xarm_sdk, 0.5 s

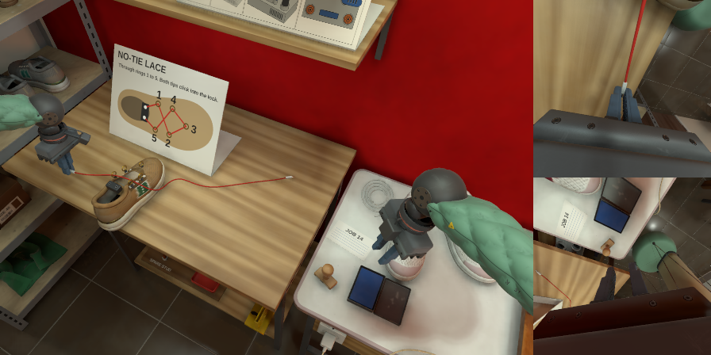R 569 -431 197, -11 24 -97, -90 -44 0, 24. L 690 458 78, -14 7 -99, -98 11 14, 6. Base. Camera 151 -287 928, 60 16 -79, 24 -97 -1
right.set_servo_cartesian([569.4, -430.7, 196.7, -179.8, 15.1, -63.7])
right.set_gripper_position(189)
left.set_servo_cartesian([690.3, 457.7, 78.0, 171.7, 2.9, -96.8])
left.set_gripper_position(44)
base.move(0.0, 0.0, 0.0)

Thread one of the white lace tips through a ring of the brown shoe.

right.set_servo_cartesian([569.9, -429.9, 196.5, -179.8, 15.1, -63.7])
left.set_servo_cartesian([691.8, 463.9, 30.7, 180.0, 4.9, -99.1])
left.set_gripper_position(47)
